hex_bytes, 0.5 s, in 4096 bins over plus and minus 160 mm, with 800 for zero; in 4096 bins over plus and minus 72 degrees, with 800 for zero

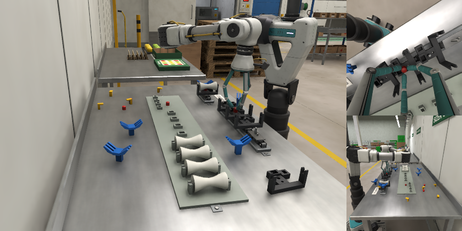R 257 365 1042, -4 100 1, -76 -2 -65, 20, tips 0 -16 199, 14 8 199, -15 9 200. Base. Camera 438, 1 37 93, 100 -2 0

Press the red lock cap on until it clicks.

7FE80B7CE81181B800DFD8008008077F27FA807800800800800800800
